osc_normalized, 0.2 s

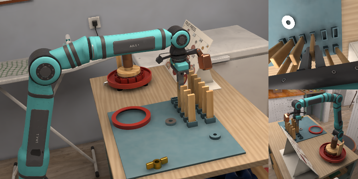R 769 125 138, 0 0 -100, -10 99 0, 10. Base. Camera 486 -1265 820, 5 90 -43, 99 -11 -11

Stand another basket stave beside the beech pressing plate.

[0.000, 0.002, 0.032, 0.000, 0.000, 0.000, 1.00, 0.000, 0.000, 0.000]
